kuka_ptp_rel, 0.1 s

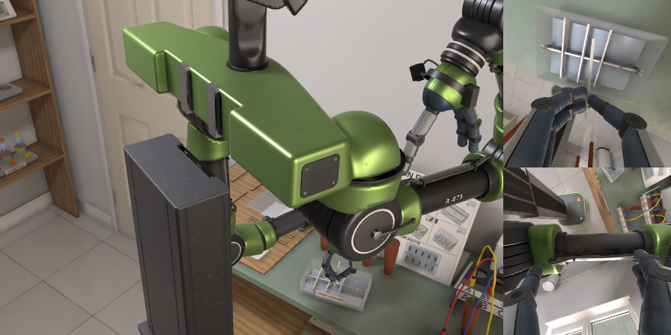R joints 4 80 131 3 109 -2, 244 -237 1645, 0 0 -100, 100 0 0, 126, tips 0 -75 146, 12 74 147, -12 74 147. L joints 2 -6 98 29 -73 129, 443 183 952, -13 2 -99, 67 -73 -10, 0, tips 0 9 144, 12 -8 146, -12 -8 146. Torso joints 842. Base. Camera -432 -760 2128, 45 72 -54, 85 -53 0

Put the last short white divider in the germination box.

R: PTP_REL {A1 0.00, A2 0.12, A3 0.11, A4 0.00, A5 -0.19, A6 -0.01}
L: PTP_REL {A1 -0.26, A2 1.16, A3 -1.43, A4 0.41, A5 -0.20, A6 -0.92}
